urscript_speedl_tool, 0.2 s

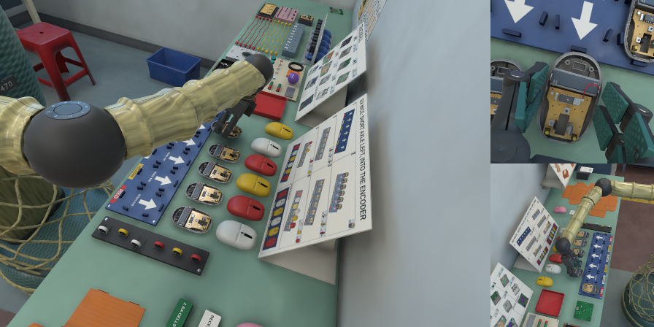R 12 581 667, -29 95 11, 34 -1 94, 63. Camera 632, 10 75 65, 99 -13 0

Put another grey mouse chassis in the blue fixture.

speedl(in_tool([0.182, -0.010, 0.047, 0.03, -0.01, -0.09]), a=5)
rq_move(125)
